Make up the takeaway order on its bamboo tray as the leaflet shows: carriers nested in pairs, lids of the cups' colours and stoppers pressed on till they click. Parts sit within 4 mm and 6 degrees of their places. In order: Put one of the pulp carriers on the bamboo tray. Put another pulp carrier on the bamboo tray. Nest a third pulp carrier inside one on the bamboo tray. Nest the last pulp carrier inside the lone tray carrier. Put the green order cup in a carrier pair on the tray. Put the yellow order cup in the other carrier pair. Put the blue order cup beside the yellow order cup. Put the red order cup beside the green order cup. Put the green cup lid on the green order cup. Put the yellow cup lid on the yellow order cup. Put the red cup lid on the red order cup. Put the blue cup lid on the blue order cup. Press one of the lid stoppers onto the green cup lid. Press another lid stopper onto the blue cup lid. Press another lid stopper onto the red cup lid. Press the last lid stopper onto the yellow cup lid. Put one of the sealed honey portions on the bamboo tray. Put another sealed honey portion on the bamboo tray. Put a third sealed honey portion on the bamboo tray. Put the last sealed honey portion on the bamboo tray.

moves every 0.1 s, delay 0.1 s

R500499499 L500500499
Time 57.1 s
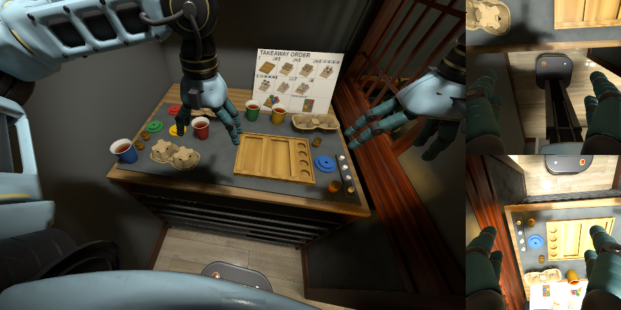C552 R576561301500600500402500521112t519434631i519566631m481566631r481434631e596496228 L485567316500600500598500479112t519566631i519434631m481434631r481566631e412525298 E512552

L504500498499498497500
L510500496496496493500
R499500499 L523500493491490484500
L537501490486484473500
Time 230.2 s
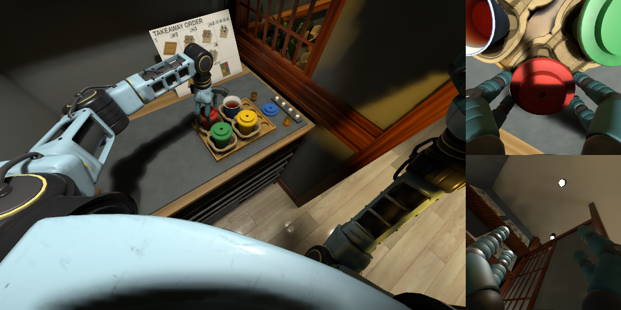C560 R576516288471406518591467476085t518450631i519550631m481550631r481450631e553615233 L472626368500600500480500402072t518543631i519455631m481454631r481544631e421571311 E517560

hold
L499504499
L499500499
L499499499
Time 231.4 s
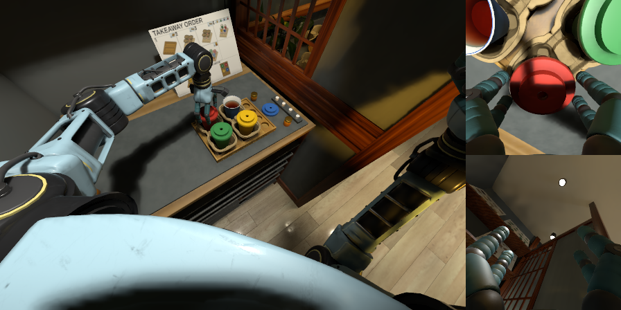C560 R576516287471406519591467477085t518450631i519550631m481550631r481450631e553615232 L472625368500600500480500402085t519550631i519449631m481448631r481549631e421571310 E517560

L500497498
L501490499
L501480499
L500461500501499499500
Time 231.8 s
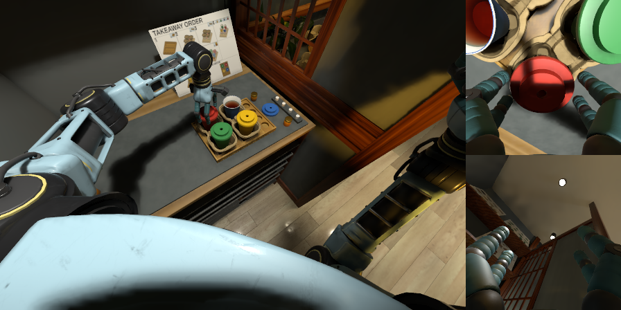C560 R576516287471406519591467477085t518450631i519550631m481550631r481450631e553615232 L472624367500600500480500402084t519550631i519450631m481449631r481549631e421570310 E517560

L499445501502499499500
L496441504506499499500e493477504
L493449509511500498500
L488470520522500497500
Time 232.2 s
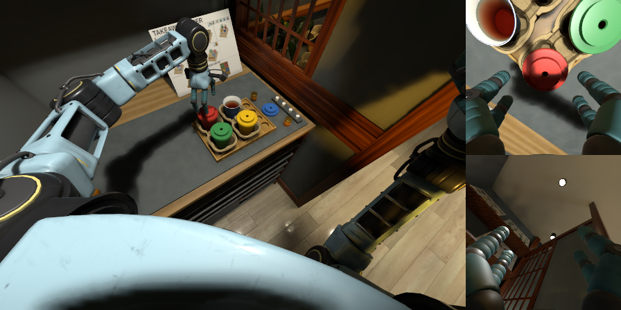C560 R576515287471406518591467477085t518450631i519550631m481550631r481450631e553615232 L471606369501600506481506402083t519550631i519451631m481450631r481550631e418564311 E517560

L483489529533500495500
L482496534545503492500
L484491532553508489500
L495479518556517488500
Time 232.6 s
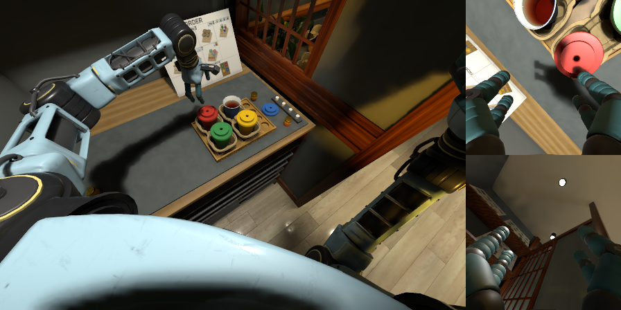C560 R576515287471406519591467477085t518450631i519550631m481550631r481450631e553615232 L466603381508588546481547414083t519550631i519451631m481450631r481550631e405564304 E517560

L508468499555524488500
L523461477551531489500
L533461461544534491500
L533469458533531494500
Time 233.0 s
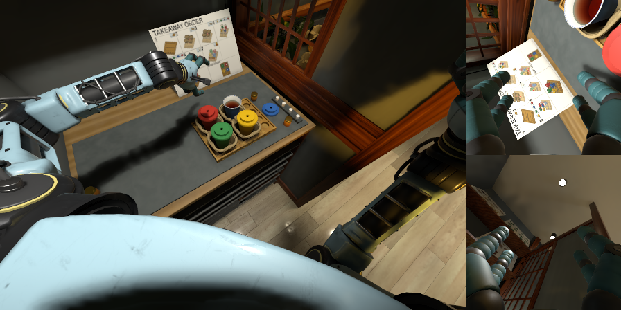C560 R576515288471406518591467477085t518450631i519550631m481550631r481450631e554615233 L470591380534548581471587460083t519550631i519451631m481450631r481550631e390563290 E517560

L527479465523524496500
L518488477513515498500
hold
hold
